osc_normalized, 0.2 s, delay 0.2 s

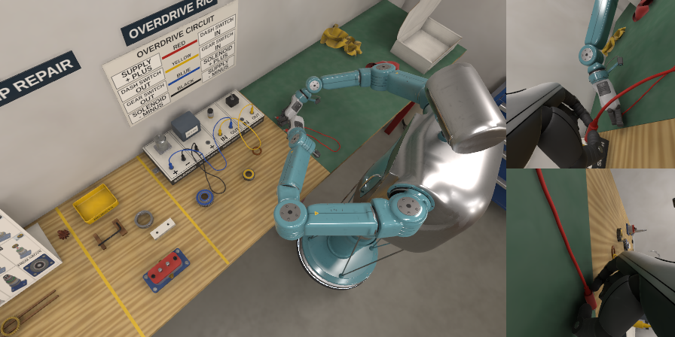R 593 -138 1, 56 12 -82, -20 98 0, 13, tips 17 27 106, 17 67 108, 7 44 74. L 494 0 145, 36 -18 -92, -34 89 -31, 2, tips 17 -34 107, 18 -58 108, 7 -45 63. Base. Camera 302 726 1141, 19 -44 -88, -85 -53 8

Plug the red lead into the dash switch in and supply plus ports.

[0.000, 0.000, 0.000, 0.000, 0.000, 0.000, 0.83, 0.003, 0.033, -0.003, 0.008, -0.036, -0.003, 0.000, 0.000, 0.000, 0.000, 0.000, 0.000, 0.000, 0.000, 0.000, 1.00, 0.000, 0.000, 0.000, 0.000, 0.000, 0.000, 0.000, 0.000, 0.000, 0.000, 0.000, 0.000]
